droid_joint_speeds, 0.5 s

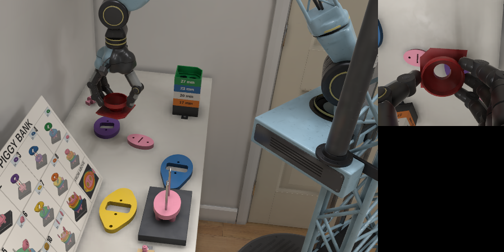R joints -32 31 11 104 -9 45 18, 555 425 159, 1 0 -100, 86 51 1, 70, tips 0 -45 175, 30 38 178, 0 49 178, -30 37 177. Torso joints 524. Camera -437 1072 866, 59 -58 -56, -66 -75 7

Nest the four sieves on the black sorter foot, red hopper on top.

[0.47, -0.22, 0.27, 0.21, -0.06, 0.02, -1.16, 0.64, 0.000, 0.000, 0.000, 0.000, 0.000, 0.000, 0.000, 0.000, 0.000, 0.000, 0.000, 0.000, 0.000]
